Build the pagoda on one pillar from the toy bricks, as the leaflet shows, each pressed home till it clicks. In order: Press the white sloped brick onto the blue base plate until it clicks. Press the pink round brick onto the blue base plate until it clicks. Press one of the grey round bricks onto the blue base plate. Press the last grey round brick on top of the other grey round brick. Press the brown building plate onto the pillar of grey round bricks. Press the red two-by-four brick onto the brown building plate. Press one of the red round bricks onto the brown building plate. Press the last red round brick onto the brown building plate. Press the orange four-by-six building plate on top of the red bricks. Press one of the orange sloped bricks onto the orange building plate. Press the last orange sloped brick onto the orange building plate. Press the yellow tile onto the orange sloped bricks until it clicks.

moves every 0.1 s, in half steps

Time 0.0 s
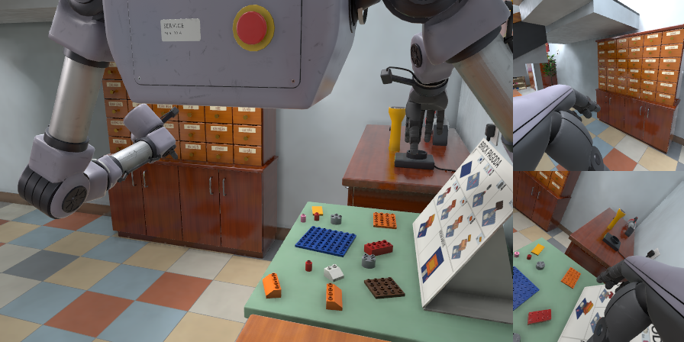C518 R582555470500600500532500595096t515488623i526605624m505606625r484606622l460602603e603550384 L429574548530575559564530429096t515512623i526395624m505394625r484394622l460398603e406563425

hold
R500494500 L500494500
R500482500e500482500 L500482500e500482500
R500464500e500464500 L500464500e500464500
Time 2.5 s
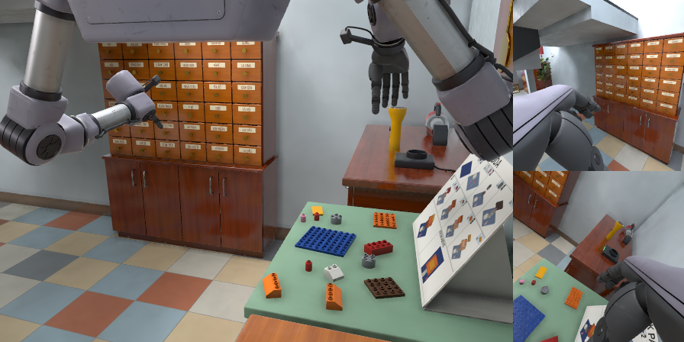C518 R563536486500600500537500593096t515488623i526605624m505606625r484606622l460602603e580531399 L414555571533575558560531426096t515512623i526395624m505394625r484394622l460398603e386544449

B528565484
B529567484
B529567484
B529566485
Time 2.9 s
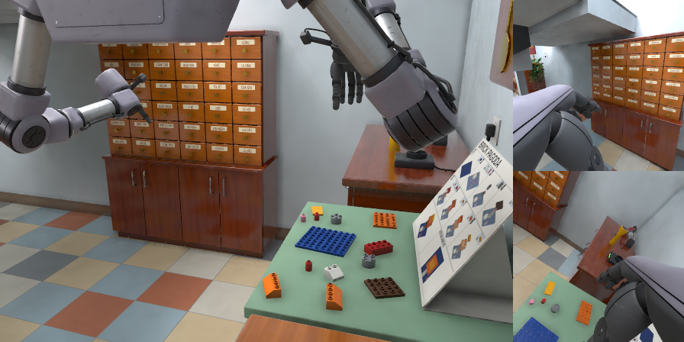C518 R546536503500600500541500591096t515488623i526605624m505606625r484606622l460602603e558531415 L400555594535575556557531424096t515512623i526395624m505394625r484394622l460398603e367544474

B527561486
B524556487
B522552487
B519546489
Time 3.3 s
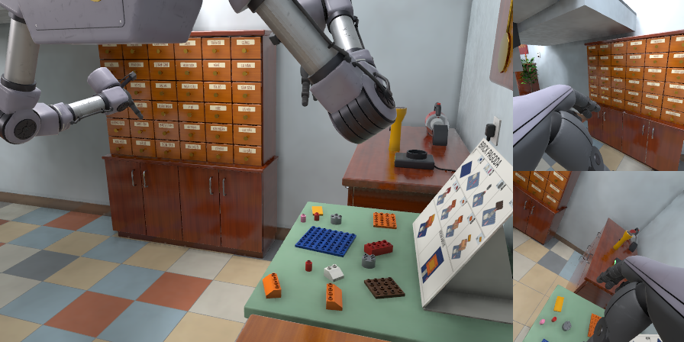C518 R531536518500600500544500590096t515488623i526605624m505606625r484606622l460602603e540531430 L389555615538575555554531422096t515512623i526395624m505394625r484394622l460398603e351544496

B516537491
B512528494
B508518496
B504508498
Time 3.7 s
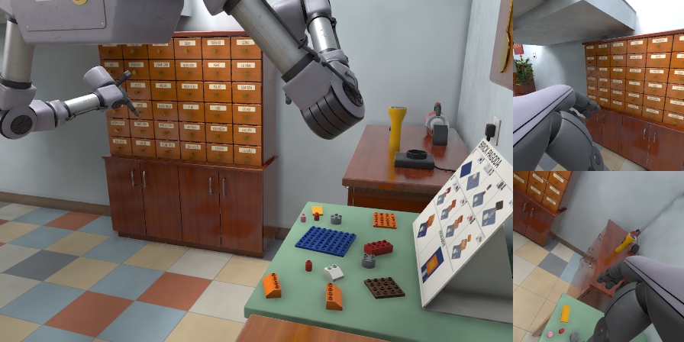C518 R523536527500600500546500589096t515488623i526605624m505606625r484606622l460602603e531531438 L383555627539575554552531420096t515512623i526395624m505394625r484394622l460398603e343544508

hold
hold
hold
hold
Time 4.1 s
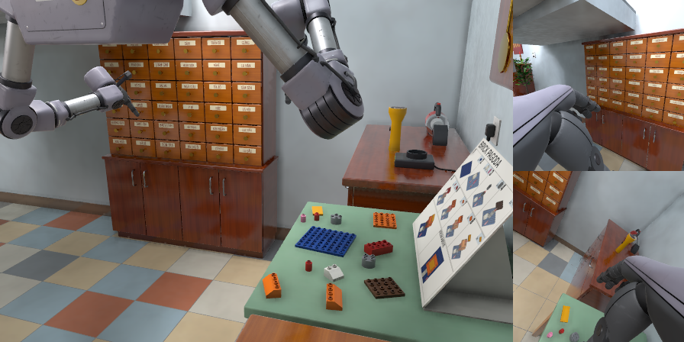C518 R524536527500600500546500589096t515488623i526605624m505606625r484606622l460602603e531531439 L384555627539575554552530420096t515512623i526395624m505394625r484394622l460398603e343544509

hold
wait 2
Rr501484501l501495502
Rr504456492l506472506
Rr505438465l512443490
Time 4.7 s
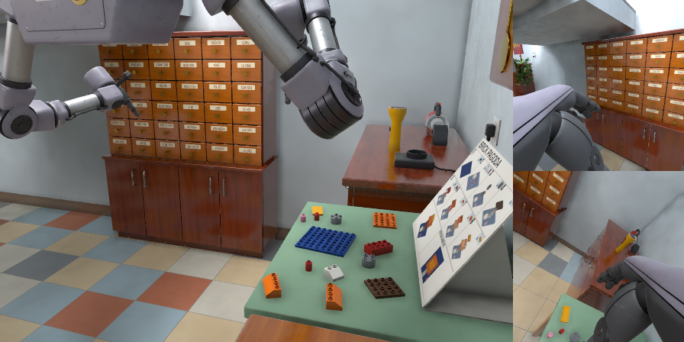C518 R524536527500600500546500589096t515488623i526605624m505606625r486587622l462593607e531531439 L384555627539575554552530420096t515512623i526395624m505394625r484394622l460398603e343544509

Rr503452448l511442461
Rr501478457l506467454
Rl501493469
Rr500499493l499502488
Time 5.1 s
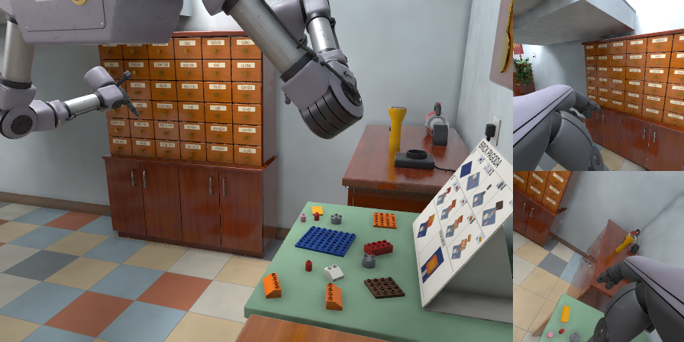C518 R524536527500600500546500589096t515488623i526605624m505606625r489540571l473538565e531531439 L384555627539575554552530420096t515512623i526395624m505394625r484394622l460398603e343544509

Rr500501496l500500495
R498500501r500501497
R493500502501498502500
R485502505503494505500
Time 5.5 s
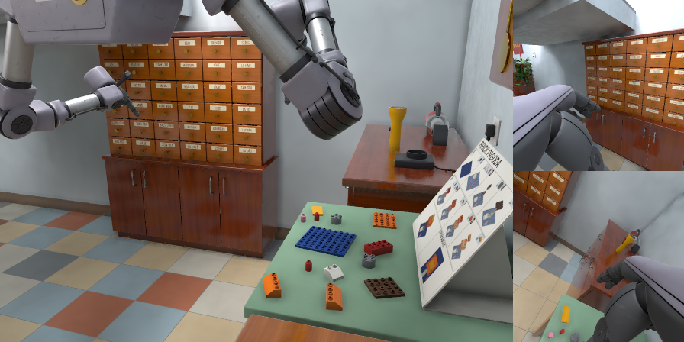C518 R523536527499600500546500589096t515488623i526605624m505606625r489540567l473538560e530531439 L384555627539575554552530420096t515512623i526395624m505394625r484394622l460398603e343544509

R478502507506490510500
R467502511509486513500
R458502513510482517500
R448500512513480522500
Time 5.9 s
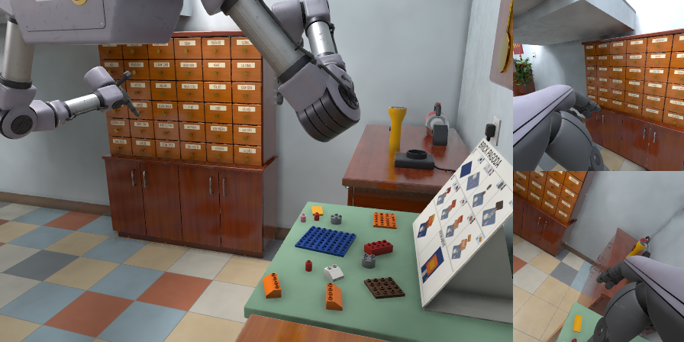C518 R516537529491599505537498593096t515488623i526605624m505606625r489540566l473538560e529533438 L384555627539575554552530420096t515512623i526395624m505394625r484394622l460398603e343544509

R441494515517478525500
R433488513522478530500
R431480514525478535500
R427470511527480541500
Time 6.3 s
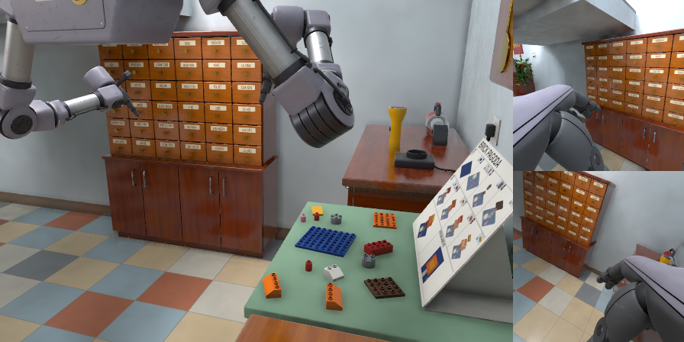C518 R502534532470594516523491597096t515488623i526605624m505606625r489540566l473538560e526535434 L384555627539575554552530420096t515512623i526395624m505394625r484394622l460398603e343544509

R427456511530482546500
R434446511533486553500
R446434510536490558500
R463424508537498562500
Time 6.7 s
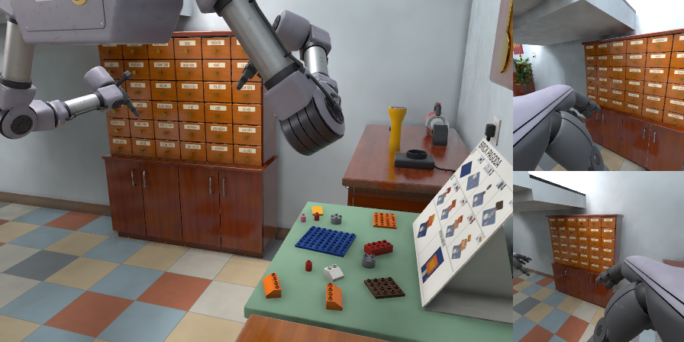C518 R488523535438572530519476595096t515488623i526605624m505606625r489540566l473538560e521537430 L384555627539575554552530420096t515512623i526395624m505394625r484394622l460398603e343544509

R486416505538506567500
R513414505536514572500
R544420506531524575500
R577432506528534581500
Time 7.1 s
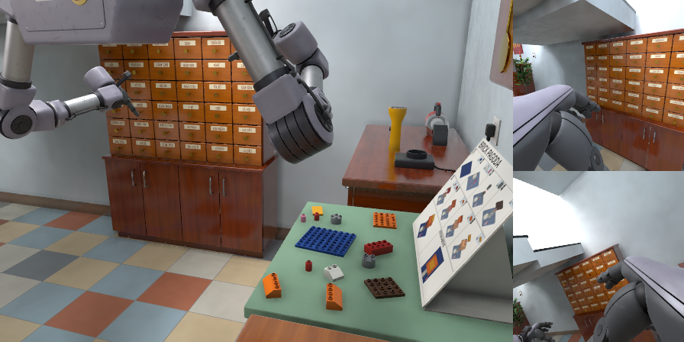C518 R489504537417526550541468585096t515488623i526605624m505606625r489540566l473538560e514539423 L384555627539575554552530420096t515512623i526395624m505394625r484394622l460398603e343544509

R606454503521542583500
R623474494513542593500
R609478483507526607500
R587476469510506624500
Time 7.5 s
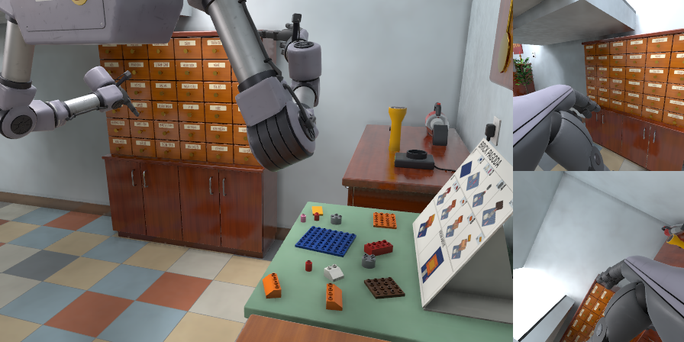C518 R512494537434470569573498569096t515488623i526605624m505606625r489540566l473538560e505540416 L384555627539575554552530420096t515512623i526395624m505394625r484394622l460398603e343544509

R575478462517492636500
R571492459522484641500
R573512460525478646500
R568534463527476646500
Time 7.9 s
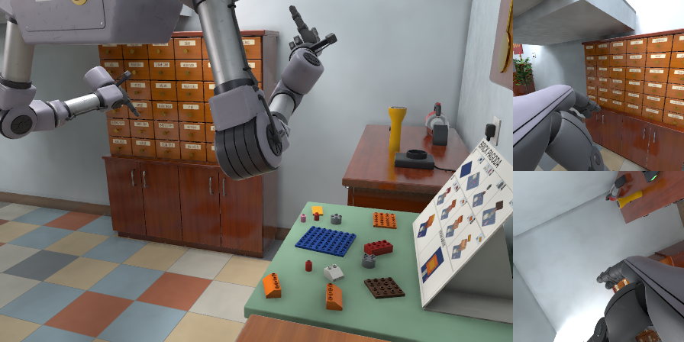C518 R529490528486419557540548578096t515488623i526605624m505606625r489540566l473538560e491544414 L384555627539575554552530420096t515512623i526395624m505394625r484394622l460398603e343544509

R559556467527474644500
R545574474528474642500
R529588480528474640500
R512612495518478632500
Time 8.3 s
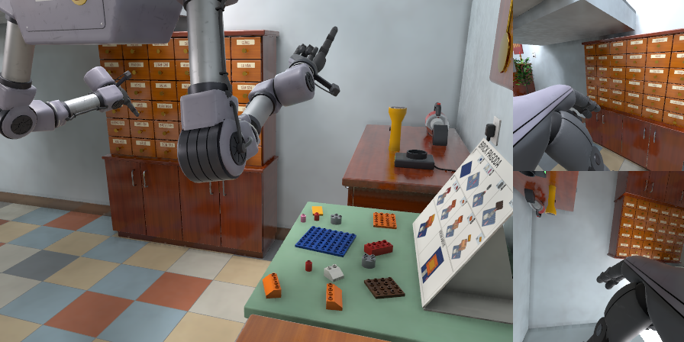C518 R541505522557432546475539589096t515488623i526605624m505606625r489540566l473538560e477545412 L384555627539575554552530420096t515512623i526395624m505394625r484394622l460398603e343544509

R504652509486486603500
R501672515447492559500
R503676503424492527500
R500672484416490515500
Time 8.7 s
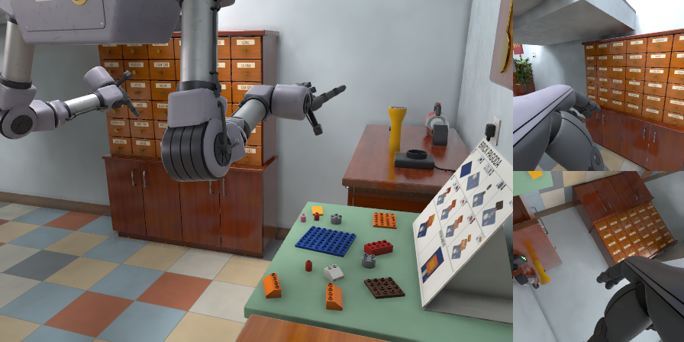C518 R543540524578483560451541576096t515488623i526605624m505606625r489540566l473538560e473544410 L384555627539575554552530420096t515512623i526395624m505394625r484394622l460398603e343544509

R497664462417490513500
R495650445421490512500
R491638432425488513500
R490624420426488515500
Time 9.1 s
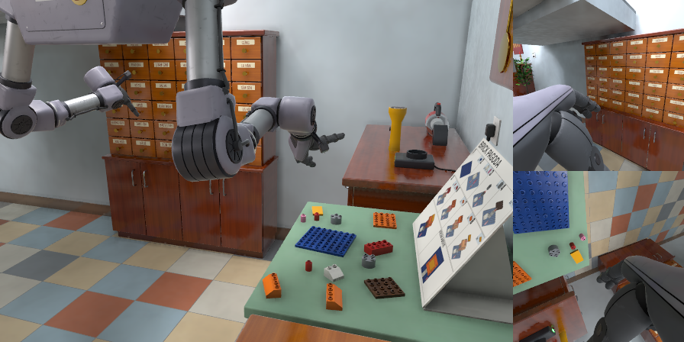C518 R541573515573524564441570540096t515488623i526605624m505606625r489540566l473538560e478543408 L384555627539575554552530420096t515512623i526395624m505394625r484394622l460398603e343544509

R488608411430488516500
R487592407433488515500
R488576405437490514500
R487562408443490513500
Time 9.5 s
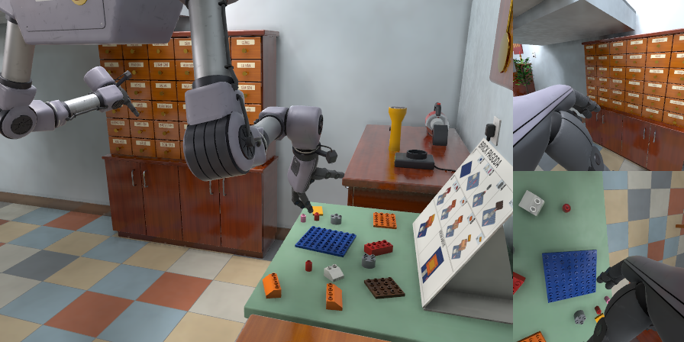C518 R538594495564559550432573500096t515488623i526605624m505606625r489540566l473538560e482541406 L384555627539575554552530420096t515512623i526395624m505394625r484394622l460398603e343544509

R488548411447490514500
R490538413450492513500
R493528418454492512500
R493518426460494511500
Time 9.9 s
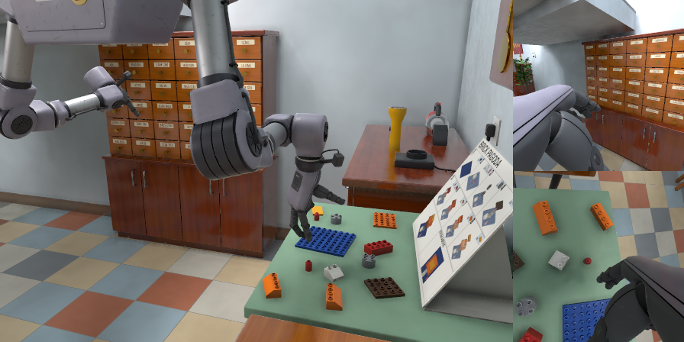C518 R536603476555578530427562472096t515488623i526605624m505606625r489540566l473538560e485541405 L384555627539575554552530420096t515512623i526395624m505394625r484394622l460398603e343544509

R493512433464494512500
R495508443469496511500
R495504453473496508500
R497500460478496507500
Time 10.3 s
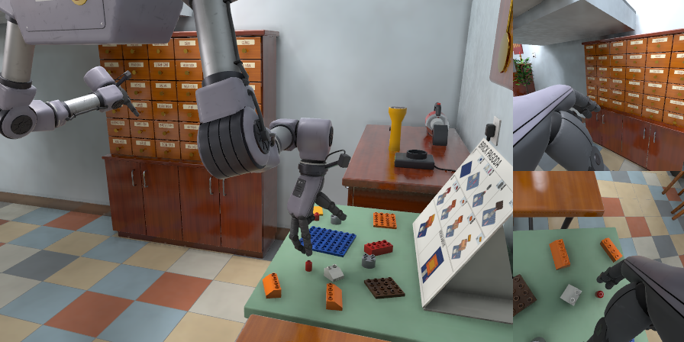C518 R534605463548587514424548456096t515488623i526605624m505606625r489540566l473538560e488540404 L384555627539575554552530420096t515512623i526395624m505394625r484394622l460398603e343544509

R497500468482498506500
R499500479489498504500
R498500489493500502500
hold
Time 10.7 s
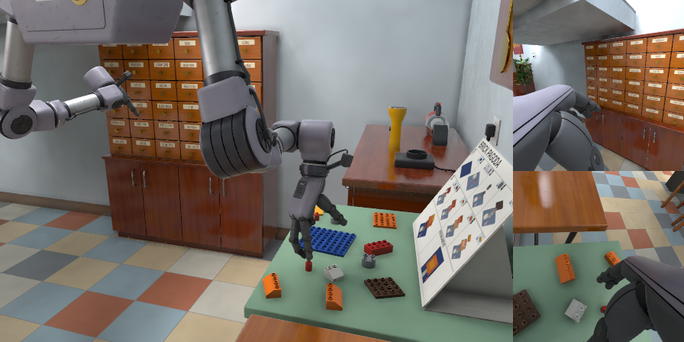C518 R533605458545589506424542451096t515488623i526605624m505606625r489540566l473538560e489540404 L384555627539575554552530420096t515512623i526395624m505394625r484394622l460398603e343544509

R500500498
hold
hold
R502504500499500506500t500501500i500499500m500499500
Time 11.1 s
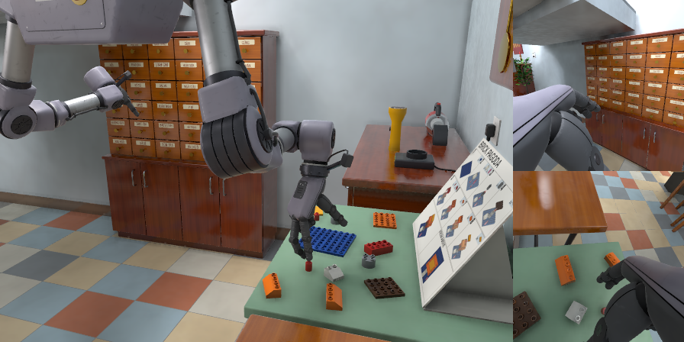C518 R533605458544589506423541451096t515488623i526605624m505606625r489540566l473538560e489540404 L384555627539575554552530420096t515512623i526395624m505394625r484394622l460398603e343544509

R504508499497498512500t500504501i500496501m500495500
R508510500498498516500t500508501i499493501m500492500
R509510498498500516500t500510501i499490501m500490500
R507512498498500516500t500511500i499489500m500489500
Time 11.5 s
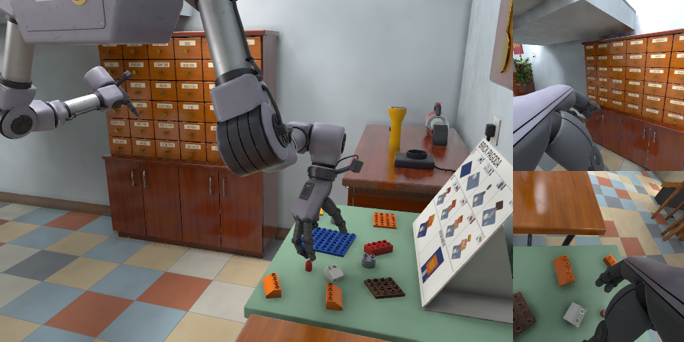C518 R535608458535594504420532450084t515497624i525596626m505597625r489540566l473538560e495539405 L384555627539575554552530420096t515512623i526395624m505394625r484394622l460398603e343544509

R507514498497500514500t500511500i499490500m500489500
R507516498496500516500t500511500i499490500m500489500
R509516496498500516500t500511500i499490500m500489500
R511516496498500516500t500511500i499489500m500489500
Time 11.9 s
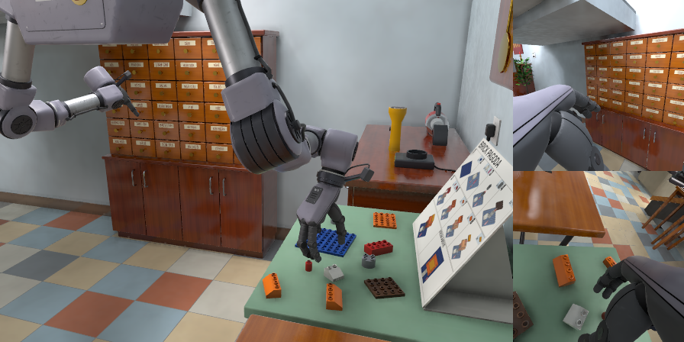C518 R536611457524597503417522449057t515511624i524583626m505583625r489540566l473538560e500538407 L384555627539575554552530420096t515512623i526395624m505394625r484394622l460398603e343544509

R509518496498500516500t500501500i500501500m500499500
R507520498499500514500t500509499i500497499m500496499r500500498l500500499
R509520498499500514500t500499500i500498500m500498500r500500499l500499500
R509518498496500516500t500503500i500495500m500495500l500499500
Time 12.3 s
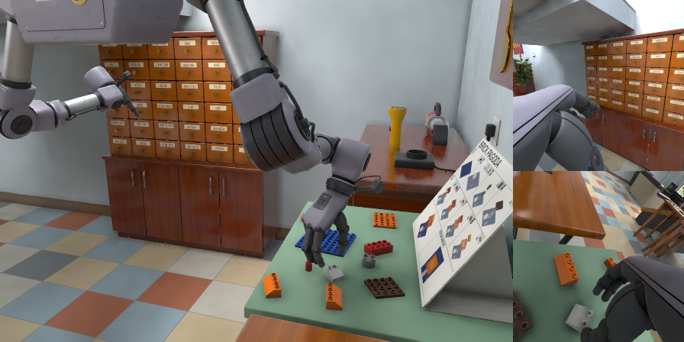C518 R537615456514599501415513449047t515516624i523579625m505578625r489540565l473537559e504539411 L384555627539575554552530420096t515512623i526395624m505394625r484394622l460398603e343544509

R509518498496500516500t500503500i500498500m500498500l500500501
R507516498499498514500t501517498i499493499m500493499r500500499l500501498
R505516497499498514500t500501500i500498500m500499500r500500501l500501500
R507514498497500514500t500505500i500495500m500496500r500499500l500500499
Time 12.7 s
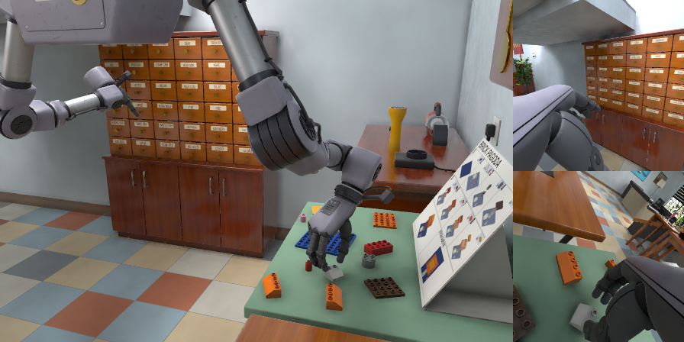C518 R538619456503600500414503448035t516524624i523574625m505574625r489540565l473538559e507540416 L384555627539575554552530420096t515512623i526395624m505394625r484394622l460398603e343544509

R506514501497500512500t499493501i500502501m500502501r500500501l500500501
R504520501498500508500i500501500
R500524500t500499500i500498500m500499500
R498518500t500505500i499494500m500495500
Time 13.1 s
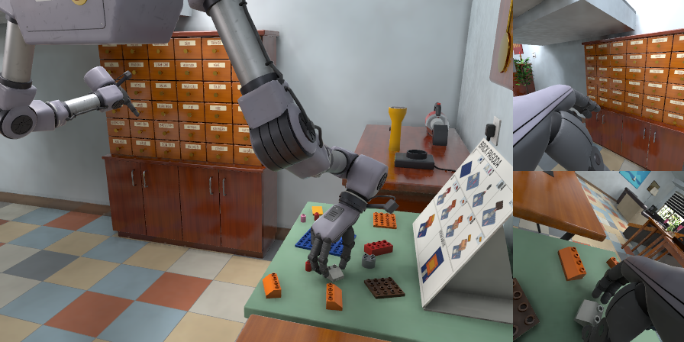C518 R538623456498600499414498448038t515520624i523573625m505574625r489540566l473538559e508541421 L384555627539575554552530420096t515512623i526395624m505394625r484394622l460398603e343544509

R500508498t500505500
R502502499t500504500i499494500m500495500
Rt500504500i499494500m500495500
Rt500499500i500499500m500495500
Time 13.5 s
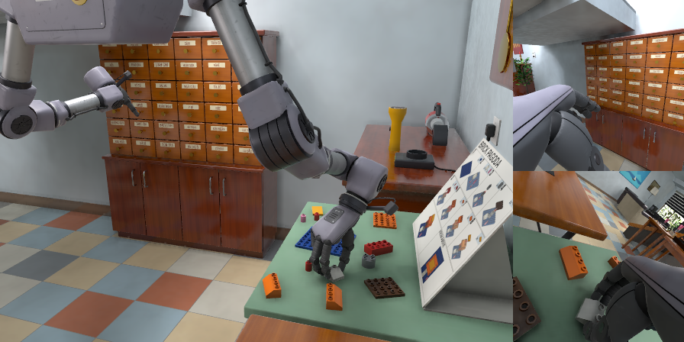C518 R539623456499600499414498448029t515524625i522567626m505568626r489540566l473538559e507542422 L384555627539575554552530420096t515512623i526395624m505394625r484394622l460398603e343544509

Rt500501500i500497500m500499500
Rt501513497i499493498m500495498r500500499l500500499
Rt502526493i499487496m500491496r500500497l500500497
Rt503532488i499484494m500487494
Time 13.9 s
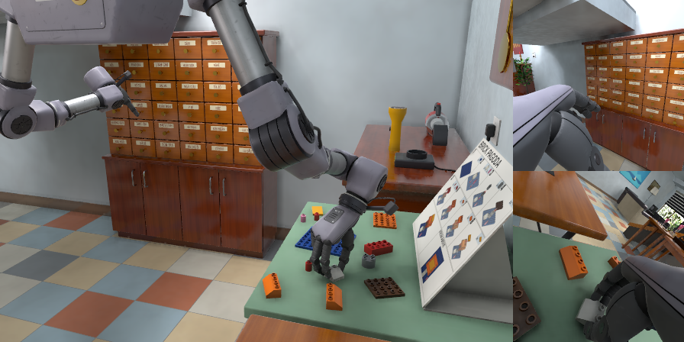C518 R539623455499600499414498448026t514525624i522566626m505567625r489540564l473538558e507542422 L384555627539575554552530420096t515512623i526395624m505394625r484394622l460398603e343544509

Rm500487494r500500497
R500498502500502500500t504531488i499482494m500485494r500500497l500500498
R499488504500508500500t504530489l500500498
R499478506500518500500r500500497l500500498
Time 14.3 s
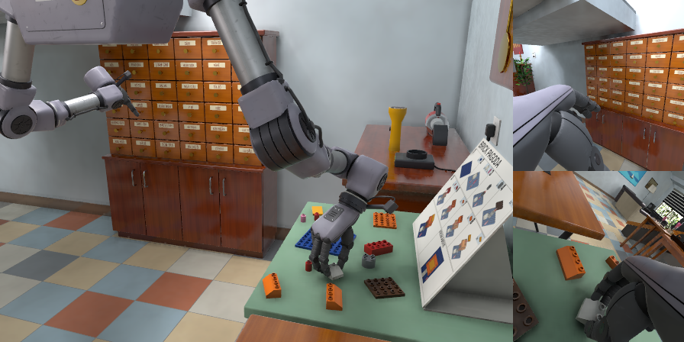C518 R538622456499600499412498452025t514526624i522566625m505567625r489540561l473538555e508541421 L384555627539575554552530420096t515512623i526395624m505394625r484394622l460398603e343544509

R499480512500528500500t504531489r500501497l500501498
R497486520502536500500
R496492526502540500500r500501497l500501498
R495494528500542500500
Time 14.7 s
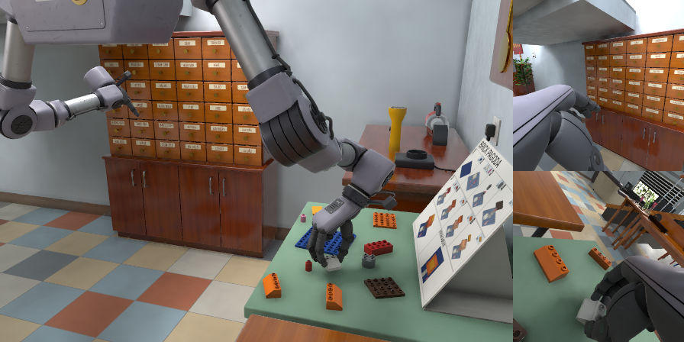C518 R538619460499600499403499475025t514526624i522566625m505567625r488541557l473539553e512538418 L384555627539575554552530420096t515512623i526395624m505394625r484394622l460398603e343544509

R496494532500542500500
R496494536500542500500r500501499l500501498
R496496534502540500500
R494498534502540500500
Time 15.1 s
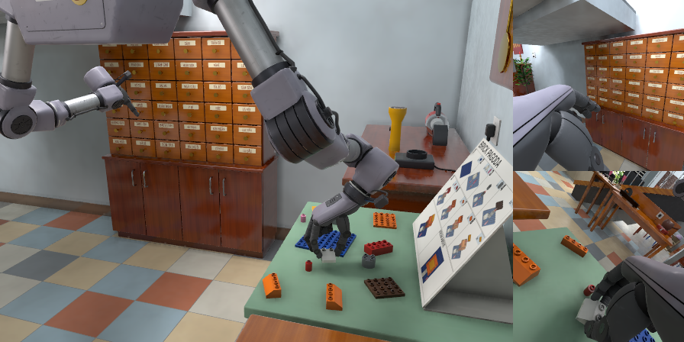C518 R537618467499600500400499505025t514526624i522566625m505567625r488542556l472540551e514536416 L384555627539575554552530420096t515512623i526395624m505394625r484394622l460398603e343544509

R494498534502540500500
R494496535500540500500
R496496536500542498500
R496498534500542498500
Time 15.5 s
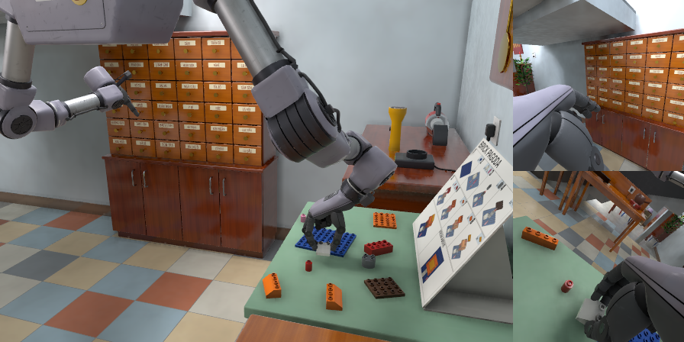C518 R536618475499600500406500534025t514526624i522566625m505567625r488542556l472540551e515535414 L384555627539575554552530420096t515512623i526395624m505394625r484394622l460398603e343544509

R494498534502540500500
R494498535502540500500
R496498536502540500500
R494498534502540500500t505531488r500501500
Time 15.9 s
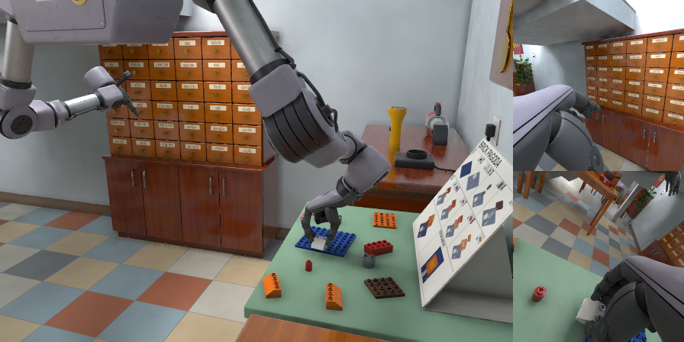C518 R535617482499600501419499559025t514526624i522566625m505567625r488542556l472540551e513535412 L384555627539575554552530420096t515512623i526395624m505394625r484394622l460398603e343544509

R494496534502540500500
R494496535500542500500
R496498536500540500500
R494498535502540499500
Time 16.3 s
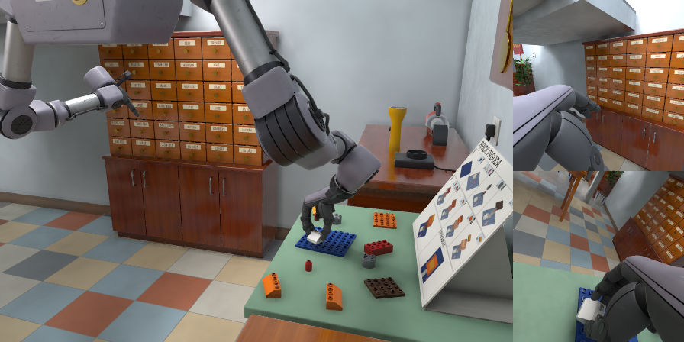C518 R534617489499600501439499580025t515526624i522566625m505567625r488543556l472540551e510536411 L384555627539575554552530420096t515512623i526395624m505394625r484394622l460398603e343544509

R494498534502542499500
R494498534500542500500
R495500532500540500500
R495498530502540500500
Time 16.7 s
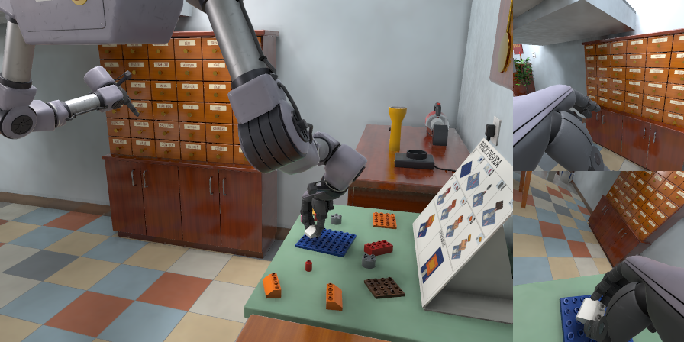C518 R533616496499600502466498594025t515526624i522566625m505567625r488543556l472540551e503539411 L384555627539575554552530420096t515512623i526395624m505394625r484394622l460398603e343544509

R496500524502540500500
R497500522500540500500
R497500522500540500500
R496500518500540500500
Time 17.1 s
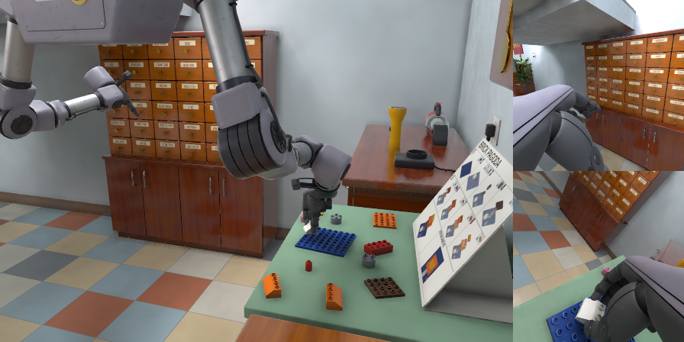C518 R532616501499600502493498600025t515526624i522566625m505567625r488543556l472540551e495542412 L384555627539575554552531420096t515512623i526395624m505394625r484394622l460398603e343544509

R497500514500540500500
R497500514502542500500
R497502514502542500500
R497502512500542498500
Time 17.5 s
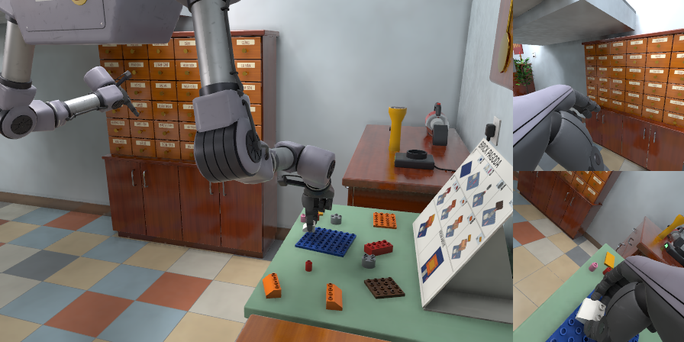C518 R532616503499600503523497597025t515526624i522566625m505567625r488543556l472540551e485545414 L384555627539575554552530420096t515512623i526395624m505394625r484394622l460398603e343544509

R498502510500540500500
R498504508500538500500
R501508504500528500500
R499510504500516500500
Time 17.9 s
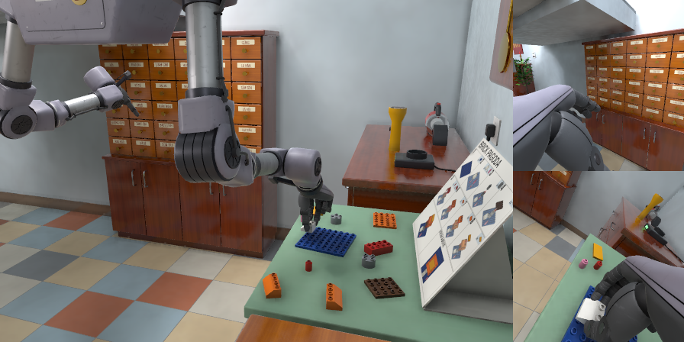C518 R532617505500600503545497589025t515526624i522566625m505567625r488543556l472540551e476547418 L384555627539575554552531420096t515512623i526395624m505394625r484394622l460398603e343544509

R500508502
R500504500
hold
hold
hold
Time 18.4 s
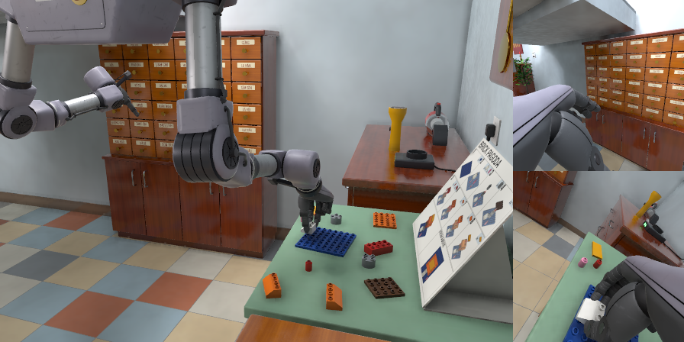C518 R532618505500600503546497589025t515526624i522566625m505567625r488543556l472540551e475547419 L384555627539575554552530420096t515512623i526395624m505394625r484394622l460398603e343544509

R500510498499500498500
R503518497497500497500
R502518499497500497500
R504510501
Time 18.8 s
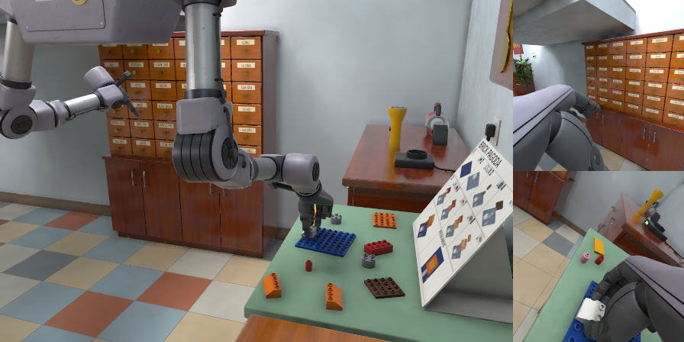C518 R532621504502600501546498589025t515526624i522566625m505567625r488543556l472540551e475548420 L384555627539575554552530420096t515512623i526395624m505394625r484394622l460398603e343544509

R503504503
R500502502
R498500500
R497500497
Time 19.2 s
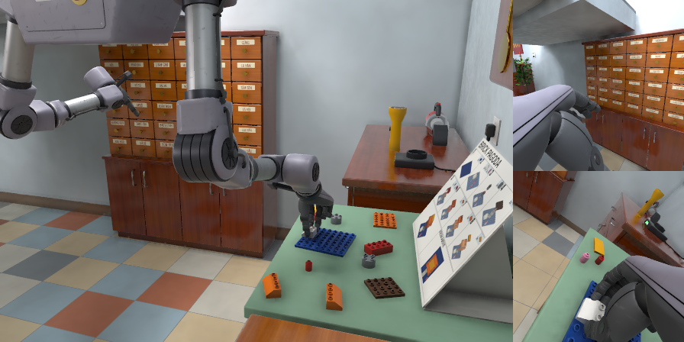C518 R532621504502600501546498589025t515526624i522566625m505567625r488543556l472540551e475548421 L384555627539575554552530420096t515512623i526395624m505394625r484394622l460398603e343544509

R499500496
R503502497
R504502501
R503502503
